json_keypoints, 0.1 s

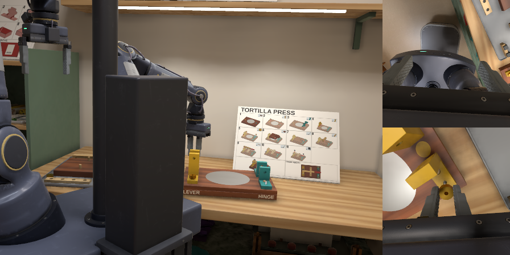R 173 -568 102, 0 -1 -100, 99 14 0, 22. L 305 -53 403, 0 0 -100, 0 -100 0, 110. Base. Camera -648 466 436, 62 -76 -17, -77 -64 4
{"right": {"points": [173.1, -567.1, 221.7, 152.4, -571.0, 101.7, 194.3, -565.0, 101.7]}, "left": {"points": [304.8, -53.3, 523.4, 304.5, -118.1, 403.3, 304.5, 11.9, 403.5]}, "base": [0.0, 0.0, 0.000]}

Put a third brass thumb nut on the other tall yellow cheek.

{"right": {"points": [172.8, -567.8, 220.7, 163.0, -570.1, 100.7, 182.8, -567.2, 100.7]}, "left": {"points": [304.7, -53.7, 523.4, 304.5, -118.5, 403.3, 304.5, 11.5, 403.5]}}
